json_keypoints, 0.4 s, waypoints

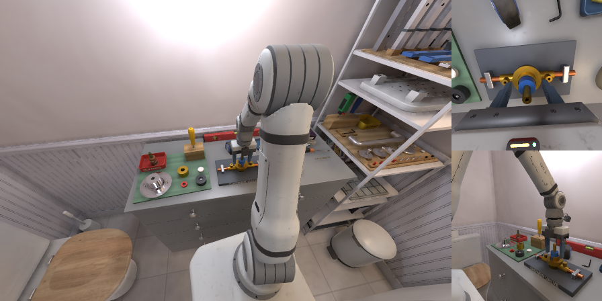R 470 -93 88, 0 0 -100, -12 -99 0, 65. Base. Camera 2 127 664, 68 -20 -70, -28 -96 0
{"arm": {"points": [470.2, -92.3, 208.1, 475.4, -50.6, 88.1, 465.3, -134.6, 88.2]}, "base": [0.0, 0.0, 0.000]}

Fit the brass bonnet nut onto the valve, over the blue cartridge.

{"arm": {"points": [471.0, -89.8, 261.1, 476.2, -48.0, 141.1, 466.2, -132.1, 141.2]}, "base": [0.1, 0.0, -0.001]}
